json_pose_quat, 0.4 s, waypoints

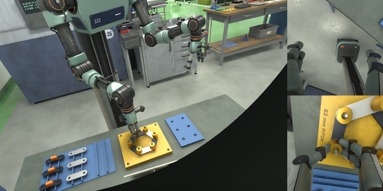R 443 -243 49, -1 0 -100, 96 -27 0, 15, tips 0 -17 145, 12 16 146, -12 16 147. L 497 261 210, 0 0 -100, 0 -100 0, 126, tips 0 75 145, 12 -74 147, -12 -74 147. Base. Camera 937 -578 680, -61 55 -58, 73 67 -14
{"right": {"position": [0.443, -0.243, 0.049], "rotation": [0.000, 0.795, 0.606, -0.004], "gripper": 0.015, "thumb": [0.000, -0.017, 0.145], "index": [0.012, 0.016, 0.146], "middle": [-0.012, 0.016, 0.147]}, "left": {"position": [0.497, 0.261, 0.210], "rotation": [0.000, -1.000, 0.000, 0.001], "gripper": 0.126, "thumb": [0.000, 0.075, 0.145], "index": [0.012, -0.074, 0.147], "middle": [-0.012, -0.074, 0.147]}, "base": [0.000, 0.000, 0.000]}

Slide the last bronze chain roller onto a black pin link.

{"right": {"position": [0.443, -0.243, 0.053], "rotation": [0.001, 0.795, 0.606, -0.003], "thumb": [0.000, -0.018, 0.145]}}
